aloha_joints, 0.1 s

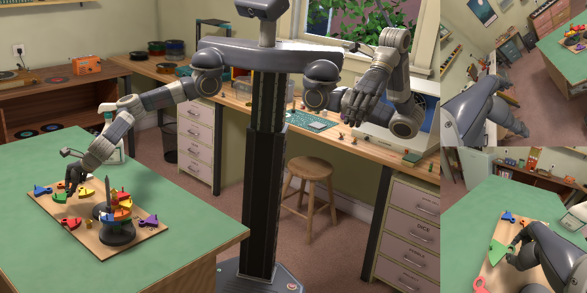R joints 60 70 -88 65 31 -98 142, 501 -562 84, 29 -24 -93, -64 -77 0, 8, tips 15 30 124, 15 63 125, 7 44 66, -10 41 58, -21 41 53. L joints 72 88 -25 98 -83 115 -172, 372 339 437, 2 -5 -100, -92 38 -4, 96, tips 15 12 123, 21 -106 124, 4 -106 125, -13 -107 122, -28 -104 102. Torso joints 646. Base. Camera 1634 304 885, -87 -25 -42, -29 96 3
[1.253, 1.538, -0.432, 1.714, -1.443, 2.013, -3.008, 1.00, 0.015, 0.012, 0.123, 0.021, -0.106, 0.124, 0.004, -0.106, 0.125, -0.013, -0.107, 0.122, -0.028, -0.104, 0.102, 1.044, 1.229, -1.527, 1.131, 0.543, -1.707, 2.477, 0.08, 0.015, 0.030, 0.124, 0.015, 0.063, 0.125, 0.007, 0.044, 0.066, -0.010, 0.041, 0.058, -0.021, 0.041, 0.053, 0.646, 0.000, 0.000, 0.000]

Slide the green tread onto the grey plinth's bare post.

[1.253, 1.538, -0.433, 1.714, -1.444, 2.012, -3.008, 1.00, 0.015, 0.012, 0.123, 0.021, -0.106, 0.124, 0.004, -0.106, 0.125, -0.013, -0.107, 0.122, -0.028, -0.104, 0.102, 1.137, 1.265, -1.554, 1.308, 0.554, -1.685, 2.384, 0.00, 0.017, 0.051, 0.117, 0.018, 0.044, 0.118, 0.007, 0.044, 0.064, -0.010, 0.041, 0.057, -0.021, 0.041, 0.051, 0.646, 0.000, 0.000, 0.000]
